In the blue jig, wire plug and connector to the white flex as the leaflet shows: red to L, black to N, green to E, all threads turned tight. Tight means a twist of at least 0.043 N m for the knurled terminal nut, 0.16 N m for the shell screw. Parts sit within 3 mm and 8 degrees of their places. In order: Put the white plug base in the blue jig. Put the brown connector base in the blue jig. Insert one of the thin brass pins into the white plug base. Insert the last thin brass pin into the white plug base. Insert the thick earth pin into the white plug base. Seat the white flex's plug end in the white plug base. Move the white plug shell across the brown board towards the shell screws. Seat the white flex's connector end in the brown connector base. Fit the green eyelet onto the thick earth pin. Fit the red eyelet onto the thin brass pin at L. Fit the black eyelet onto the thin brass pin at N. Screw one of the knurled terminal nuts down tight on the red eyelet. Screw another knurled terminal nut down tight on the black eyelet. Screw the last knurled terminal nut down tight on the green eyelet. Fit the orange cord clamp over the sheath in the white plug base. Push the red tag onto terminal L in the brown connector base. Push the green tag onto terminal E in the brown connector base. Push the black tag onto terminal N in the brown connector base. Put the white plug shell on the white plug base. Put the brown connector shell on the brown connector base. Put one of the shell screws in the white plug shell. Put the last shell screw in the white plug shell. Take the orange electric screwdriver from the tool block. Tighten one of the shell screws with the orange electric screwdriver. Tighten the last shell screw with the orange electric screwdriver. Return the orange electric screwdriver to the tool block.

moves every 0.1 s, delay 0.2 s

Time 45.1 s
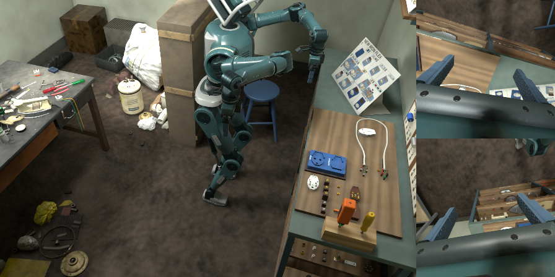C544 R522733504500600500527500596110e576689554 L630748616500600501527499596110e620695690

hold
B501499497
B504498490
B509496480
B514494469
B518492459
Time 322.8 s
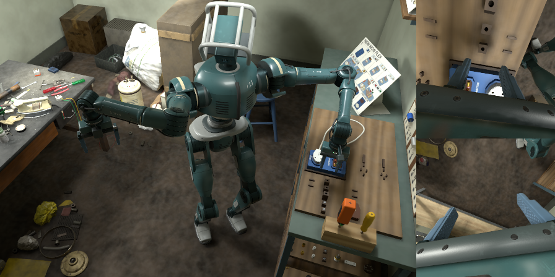C544 R400733473500600500593500535110e473689460 L636792492496600493407499536053e653717565

L519504456496502501500e493502465
L516503460496502501500
L514503465496501501500
L511502475
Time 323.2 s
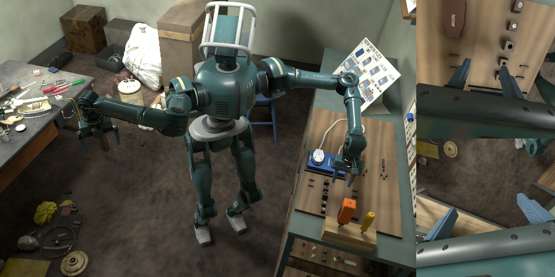C544 R400733473500600500593500535110e473689460 L644793473494599488408500539053e651718551

L507501484498500500500
L503501493
L501500498
L501500500500500500500
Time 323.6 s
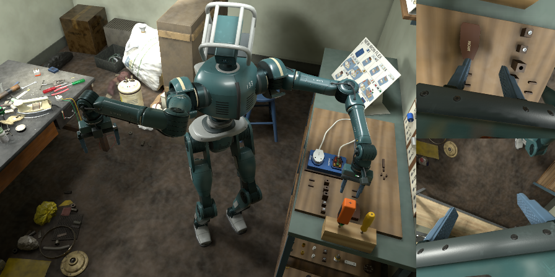C544 R400733473500600500593500536110e473689460 L648794464493599484408500539053e649720545

hold
hold
L504503491501498500500
L510508482503496499500
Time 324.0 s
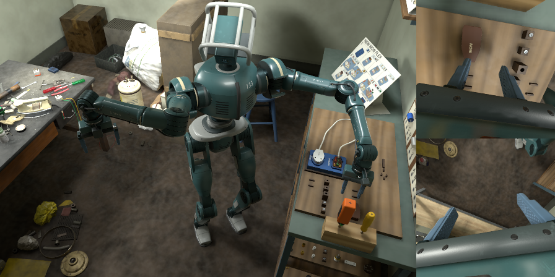C544 R400733473500600500593500536110e473689460 L649794464493598484408500539053e649720545

L512515478504495499500
L511520479503496499500
L508520485
L506516491500499499500
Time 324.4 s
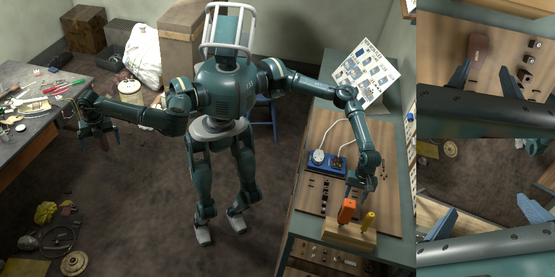C544 R400733473500600500593500535110e473689460 L652799456495599488406499534053e643724533

L503509496
hold
hold
hold
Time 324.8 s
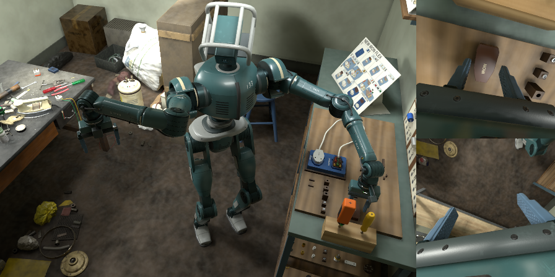C544 R400733473500600500593500536110e473689460 L654804453496599488405500533053e640727529

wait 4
L500500499
hold
hold
hold
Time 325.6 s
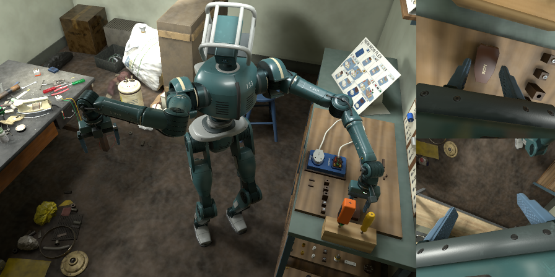C544 R400733473500600500593500535110e473689460 L654804453496599488406500533053e640727529

L500506500
L500512500
L499514500
L499512500
L500507501
